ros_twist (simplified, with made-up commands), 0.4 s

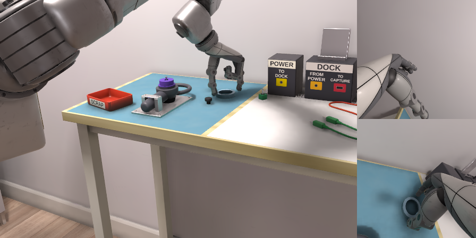R 696 -2 823, 0 0 -100, 96 -29 0, 42, tips 12 10 134, 16 89 135, 7 47 72, -11 45 64. L 387 531 1107, 84 -54 4, -54 -83 17, 104, tips 9 10 133, 25 -112 135, 6 -113 135, -11 -113 131. Base. Camera -121 -846 1185, 56 75 -36, 78 -62 -7

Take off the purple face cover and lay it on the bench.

right_twist: {linear: {x: -0.034, y: 0.010, z: 0.165}, angular: {x: 0.25, y: -0.08, z: -0.01}}
right_gripper: {position: 0.039}
right_thumb: {thumb_x: 0.004, thumb_y: 0.008, thumb_z: 0.000}
right_index: {index_x: 0.000, index_y: -0.005, index_z: 0.000}
right_middle: {middle_x: 0.000, middle_y: 0.001, middle_z: 0.010}
right_ring: {ring_x: 0.000, ring_y: -0.004, ring_z: 0.011}
left_twist: {linear: {x: 0.000, y: 0.000, z: 0.000}, angular: {x: 0.00, y: 0.00, z: 0.00}}
left_gripper: {position: 0.104}
left_thumb: {thumb_x: 0.000, thumb_y: 0.000, thumb_z: 0.000}
left_index: {index_x: 0.000, index_y: 0.000, index_z: 0.000}
left_middle: {middle_x: 0.000, middle_y: 0.000, middle_z: 0.000}
left_ring: {ring_x: 0.000, ring_y: 0.000, ring_z: 0.000}
cmd_vel: {linear: {x: 0.000, y: 0.000}, angular: {z: 0.000}}
